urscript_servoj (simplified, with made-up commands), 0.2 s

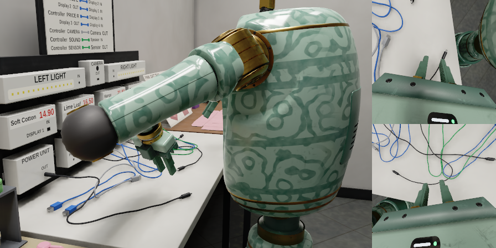R joints 46 102 -58 138 86 -46 26, 370 -343 157, 45 26 -85, 52 -85 1, 28. L joints 62 55 -80 136 95 -75 -5, 299 105 88, -8 -48 -87, -98 18 -1, 29. Torso joints 332. Base. Camera -165 936 425, 43 -88 -22, -90 -44 0
right: servoj([0.8042, 1.7816, -1.0140, 2.4161, 1.4972, -0.8078, 0.4553])
right: rq_move(191)
left: servoj([1.0768, 0.9686, -1.3876, 2.3656, 1.6615, -1.3021, -0.0790])
left: rq_move(189)
set_torso([0.332])
set_base([0.000, 0.000, 0.0000])

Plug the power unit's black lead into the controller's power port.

left: servoj([1.0308, 0.9137, -1.4327, 2.3550, 1.6330, -1.3187, -0.1821])
set_base([0.000, 0.000, -0.0002])
